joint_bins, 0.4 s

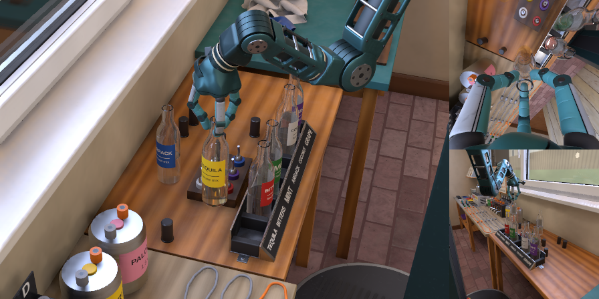R joints -55 17 109 -28 -96 -144, 360 309 298, 0 0 -100, -99 -13 0, 20, tips 0 -18 152, 18 10 152, -15 8 152. Torso joints 802. Base. Camera -208 1405 1174, 36 -71 -60, -88 -46 3

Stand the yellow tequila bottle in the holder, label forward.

102 99 165 141 129 108 9 128 128 128 128 127 129 128 128 128 128 128 128 128
